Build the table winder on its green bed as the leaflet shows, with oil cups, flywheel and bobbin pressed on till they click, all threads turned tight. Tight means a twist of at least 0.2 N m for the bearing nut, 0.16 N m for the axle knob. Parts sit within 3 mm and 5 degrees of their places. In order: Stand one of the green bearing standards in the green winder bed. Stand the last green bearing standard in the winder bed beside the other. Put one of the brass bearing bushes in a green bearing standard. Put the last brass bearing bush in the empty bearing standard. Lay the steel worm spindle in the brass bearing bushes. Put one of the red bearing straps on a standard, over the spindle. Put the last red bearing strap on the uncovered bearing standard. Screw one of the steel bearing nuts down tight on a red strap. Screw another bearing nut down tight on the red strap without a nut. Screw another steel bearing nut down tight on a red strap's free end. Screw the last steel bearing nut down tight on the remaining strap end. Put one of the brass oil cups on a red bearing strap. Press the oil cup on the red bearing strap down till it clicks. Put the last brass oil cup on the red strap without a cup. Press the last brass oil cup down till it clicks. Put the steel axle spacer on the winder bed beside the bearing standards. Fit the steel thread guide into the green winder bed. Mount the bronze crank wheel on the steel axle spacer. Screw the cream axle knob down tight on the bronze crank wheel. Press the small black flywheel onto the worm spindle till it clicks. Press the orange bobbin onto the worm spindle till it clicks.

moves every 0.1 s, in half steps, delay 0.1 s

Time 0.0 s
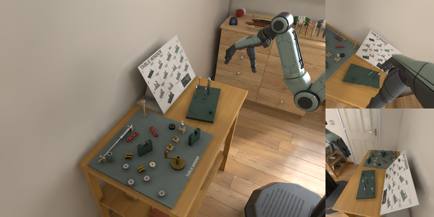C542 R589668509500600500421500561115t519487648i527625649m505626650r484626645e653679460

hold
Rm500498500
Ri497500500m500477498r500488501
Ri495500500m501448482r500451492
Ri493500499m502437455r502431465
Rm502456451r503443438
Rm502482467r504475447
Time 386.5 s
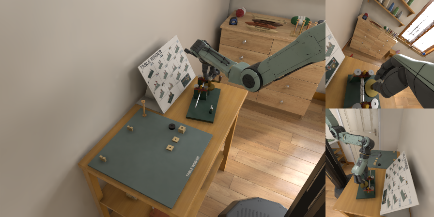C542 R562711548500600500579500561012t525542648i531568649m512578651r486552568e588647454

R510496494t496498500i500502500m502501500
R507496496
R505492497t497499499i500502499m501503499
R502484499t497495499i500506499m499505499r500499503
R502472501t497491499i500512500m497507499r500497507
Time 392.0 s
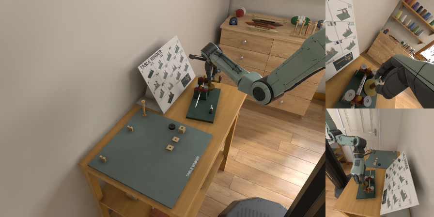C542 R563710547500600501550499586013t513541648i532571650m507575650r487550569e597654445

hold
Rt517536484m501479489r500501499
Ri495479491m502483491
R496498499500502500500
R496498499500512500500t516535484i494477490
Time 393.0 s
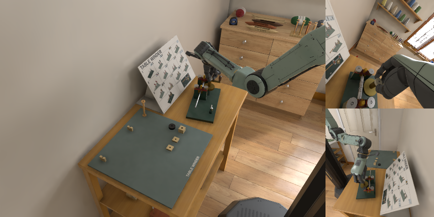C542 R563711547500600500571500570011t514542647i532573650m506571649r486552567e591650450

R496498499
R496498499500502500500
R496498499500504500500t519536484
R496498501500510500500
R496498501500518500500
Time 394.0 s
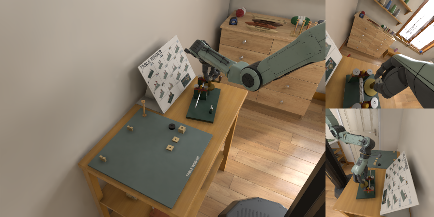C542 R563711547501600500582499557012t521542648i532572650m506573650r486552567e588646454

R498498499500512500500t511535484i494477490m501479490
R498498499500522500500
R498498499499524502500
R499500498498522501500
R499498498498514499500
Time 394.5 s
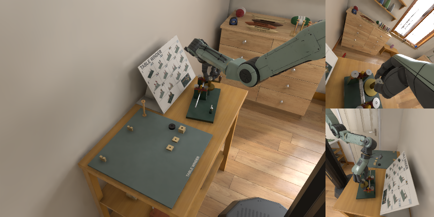C542 R562711547500600500589500545013t519541648i531571650m508575650r486552567e585642459

R499500498500508500500
hold
hold
R500498492t499522491i497485494m499482492
R497494489t495492504i500497499m500497499
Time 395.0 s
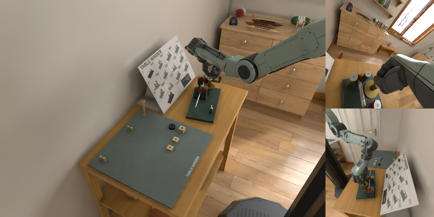C542 R564711549501600500591499542000t534561641i529567648m508571649r486552567e584641460

Rt495484506i501503501m500504501
Rt494484506i501502500m500505501
R498500491t494484506i501501500m500504501
R504502495t494488504i500500499m500502500
R503496497t495489502i499501499m500503499
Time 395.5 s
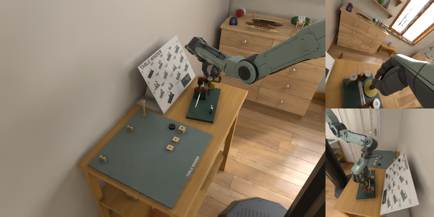C542 R563709548500600501591500542006t534550645i531573650m507577651r486552567e584641460

R502490494t491483503i499506500m500506500r500499503
R502478494t487478502i500512500m500508500r500497507
R501468498t490486501r500497508
R500470500t495495500i500505500m501502499r500498508
R499476502t499501500
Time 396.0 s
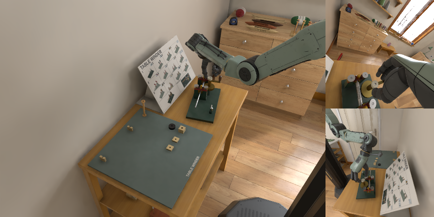C542 R563704547500600500591500542039t520526648i530584649m508585650r487549575e585642459

R499486502m500499500r500500503
hold
Rr500500501
hold
hold
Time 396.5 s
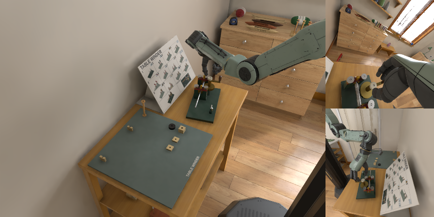C542 R563702547500600500591500542037t520528648i530584650m508584650r487548579e585642459

Rt500496501i500506502m500495497
Rt499484503i497519503m499480484
Rt500472502i494530501m499473464
Rt500468498i492529497m500478454
Rt501476496i493521496m501491462
Ri495510497m501497483
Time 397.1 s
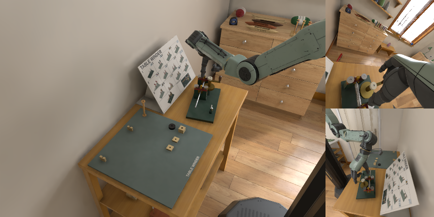C542 R563702547500600500591500542071t519496650i523618650m507554604r487548579e585642459

Rt500494499m501498492
Rm500499495
Rm500500496
hold
R501496498t500507502i500493502
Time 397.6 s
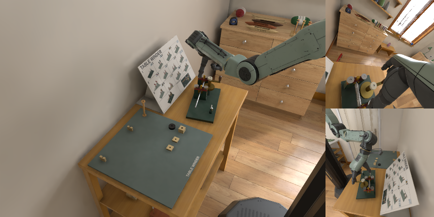C542 R563702547500600500591500542083t520487647i519625648m508552590r487548579e585642459

R497478495t500510502i500489502
R492464485500498500500t500512501i500488501
R477458464504490501500t500511500i500489500
R462462444507482504500t500509499i500490499
R453472431511474505500t500509500i500490500
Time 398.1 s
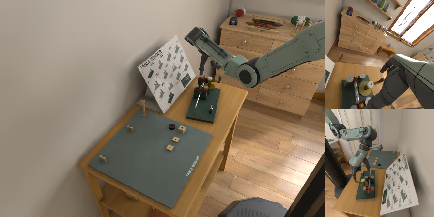C542 R560694542499600502588500547059t520502649i519608650m508552590r487548579e586647452

R450482424512466508500t500509500i500490500
R449488422514460510500t500510500i500490500
R449490422515458513500t500510500i500495500
R452492425515456514500t500509500i500495500
R452494426512456516500t500504500i501493500m500500499
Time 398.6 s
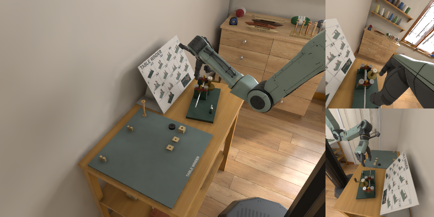C542 R547689524489599513570499571039t520515649i520595650m508552590r487548579e593658433

R452496426510456517500t500498500i500499500m500501500
R453498429509454519500t499500500i500499500m500500501
R453502431509456519500t500506499i500494499m500499500
R453502431507458519500t501520497i502481497m500500496r500501497
R455504431503462518500t500501500i499501500m500501500r500500501
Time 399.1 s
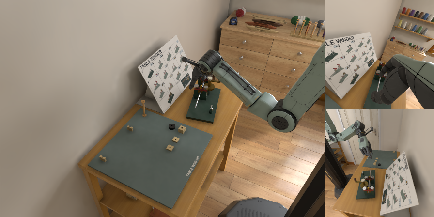C542 R533688504468594514535498594032t519520649i520590650m508552590r487548579e608664415

R457504436502466517500i499508501m500500502r500500501
R462504444502472515500m500500502
R466506451501476513500
R471504461499482510500
R479504471500488508500
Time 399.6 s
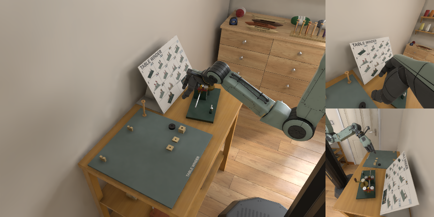C542 R521688487453588505506497600031t519522649i520591650m508552589r487548580e618666407

R486502482
R496502493
hold
hold
hold
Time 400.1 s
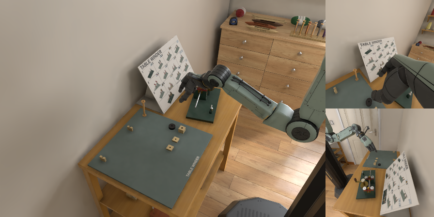C542 R518689483450587503501497600031t519521649i520591650m508553589r487548580e619666406

R500506500
R500516500e500516500
R500528500e499530502
R500536500e500538500
R498546499e500540500
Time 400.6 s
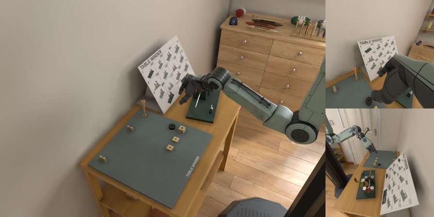C542 R518693483450587502501498600031t519521649i520591650m508553589r487548580e619669406

R500550500e502542499
R500544500e500540500
R500540500e500540500
R500538500e500540500
R500540500e500540500
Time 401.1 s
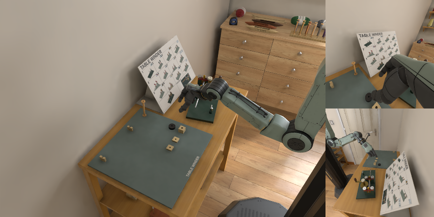C542 R518706483450587503501498600031t519521649i520591650m508553589r487548580e620683406

R500540500e500540500
R500540500e500540500
R500538500e500540500
R500540500e500540500
R500540500e500540500
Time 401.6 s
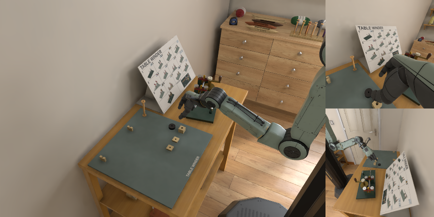C542 R518718483450587503501498600031t519521649i520591650m508553589r487548580e620694406

R500538500e500540500
R500536500e500540500
R500534500e498540501
R500526500e498538501
R500512500e498522501
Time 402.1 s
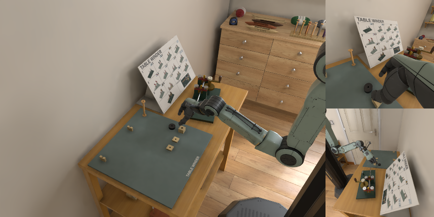C542 R518728483450587502501498600031t519521649i520591650m508553589r487548580e619705406

hold
hold
hold
hold
R498504499
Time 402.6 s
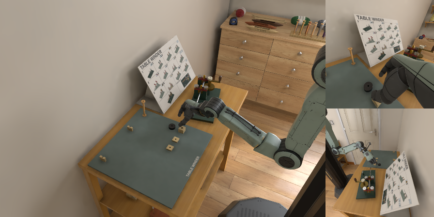C542 R518729483450587503501498600031t519521649i520591650m508553589r487548580e619706406

R487510501
R477518500500498500500
R469528500
R469534500
R473532501
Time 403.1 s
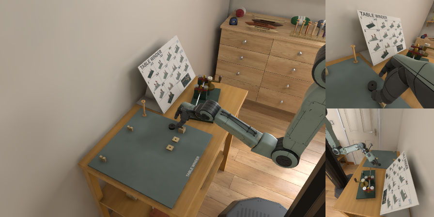C542 R511735483450587502500498600031t519521649i520591650m508553589r487548580e616706408

R481528501
R487520501
R492514500
R494508500
R498506499
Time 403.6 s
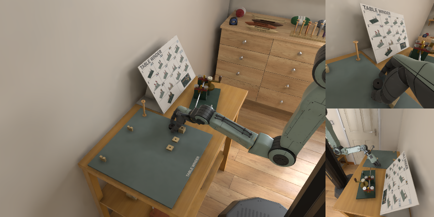C542 R508739483450586502500498600031t519521649i520591650m508553589r487548580e614705409

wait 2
Rt500504500i500497500
Rt500506500i500496500
Ri500496500
Rt499505500i500496500
Rt499505500i500496500
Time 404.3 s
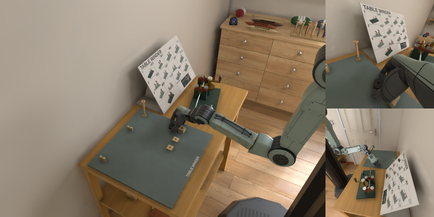C542 R507739483450586502500498600026t520525649i520587650m508552589r487548580e614705409

Ri500496500
Rt499505500i500496500
Rt499506499i500496500
Ri500495500
Rt499505500i499500500
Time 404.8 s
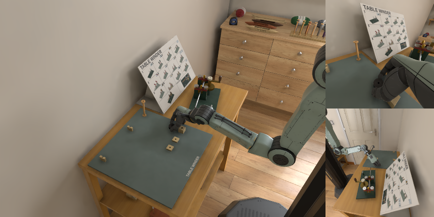C542 R507740483450586502500498600018t521530649i520582650m508552589r487548580e614705409

Rt498503499i500497499
Rt499510498i501490498m500500498r500500497
Rt500516496i503483496m500500496r500500496
Rt500517495i503483495
Rt500519495i503483495m500500496r500500497
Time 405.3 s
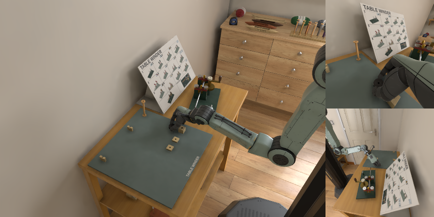C542 R507740483450586502500498600016t521531649i520580650m508553587r487549577e614705409

Rm500500496r500500497
Rm500500496r500500497
Rm500500496r500501497
Rm500500496r500501497
hold
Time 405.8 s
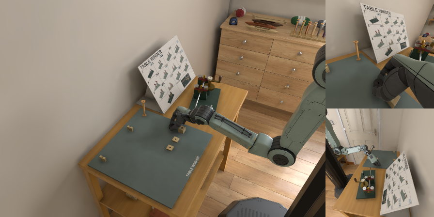C542 R507740483450586502500498600015t521532648i521579650m508553580r487549572e614705409

R502502501m500501497r500501497
hold
R502494501
R502482499r500502499
R504464501501498498500t501516496i501486496m500500499
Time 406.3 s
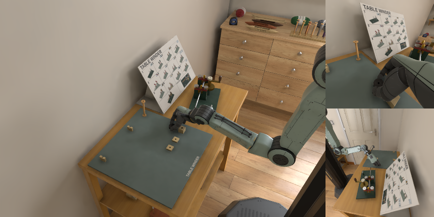C542 R508739483450587502500498600016t520532648i521579650m508554576r487550568e614705409

R507450504499496496500
R510452509499490487500t503517496
R511464511502482478500t503518496i503484496
R509472511504476470500
R512478510506472464500
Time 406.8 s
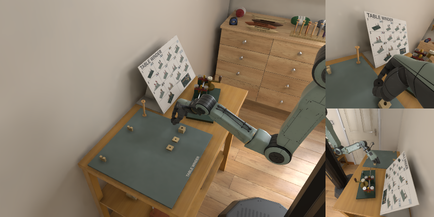C542 R511728485462592498489497599015t521532649i521580650m508554576r487552568e608705413

R512480510506470462500i502483495
R510482509508470463500
R510484507512472466500
R511486505513472466500
R509486505515470467500
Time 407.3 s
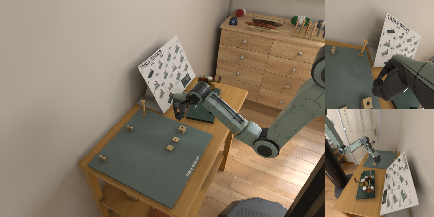C542 R515724487492600500464498593015t521532649i521580650m508554575r487552568e601703418

R509488505515472467500
R509488505519472468500
R512490503521470469500
R514492502523472471500
R512492501524472473500
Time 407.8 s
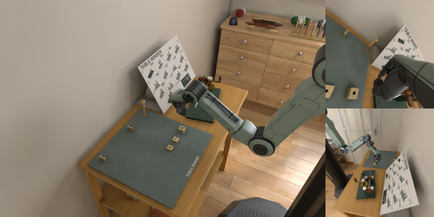C542 R520720489524595522436498577015t521532649i521580650m508554576r487552568e597702418

R514490502526470474500
R514490502525472476500
R516492502527472476500
R518494503531470479500
R520492503530472481500
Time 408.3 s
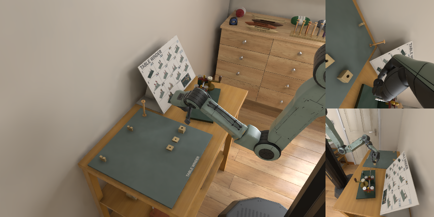C542 R524717491534580549419499558015t522532649i521580650m508554575r487552568e602703414

R522492504530474483500
R520494503528474487500
R519494505526478489500
R523496508521482491500
R525500509516486494500
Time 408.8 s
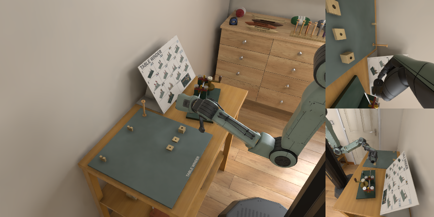C542 R529714494528556578406500534015t522532649i521580650m508554575r487552568e618706406

R521508508511492497500
R513520506
R507520504
R502510501
hold
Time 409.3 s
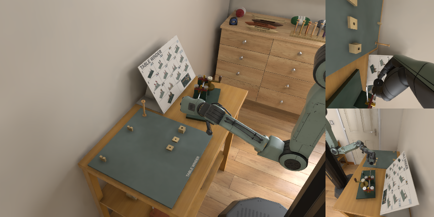C542 R533717496525550583404500529015t522532649i521580650m508554575r487552568e623706404

hold
hold
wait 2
R499498502
hold
hold
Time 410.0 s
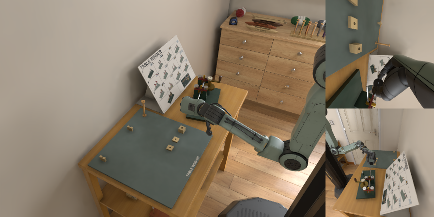C542 R533717496525550583404500529015t522532649i521580650m508554575r487552568e623706404

hold
R506516500502498501500
R510530501
R512536501
R512534501
R510528501
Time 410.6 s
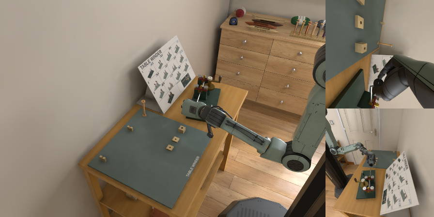C542 R535724496524550583404499529015t522532649i521580650m508554575r487552568e626706402

R506520500502500499500
hold
hold
hold
hold
R503500505498500501500
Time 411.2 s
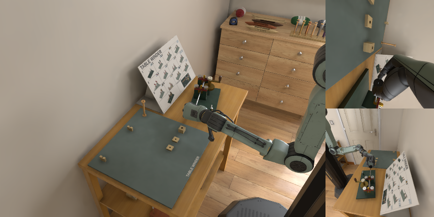C542 R536727496525548584404499528015t522532649i521580650m508554575r487552568e627706401

R504500509
R504500509
R502500507
R501500504
R501500504
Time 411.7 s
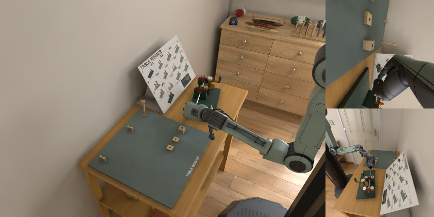C542 R537727498524550583404499528015t522532649i521580650m508554575r487552568e627706401

R503500505
R503500505
R503500505
R501498504
R502498507
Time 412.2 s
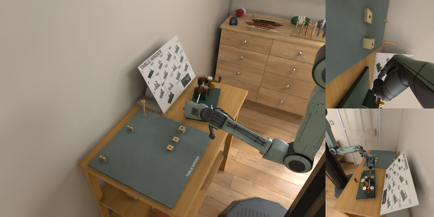C542 R538727499524550583404499528015t522532649i521580650m508554575r487552568e627706401

R504500509
R502500507
hold
hold
R504498509
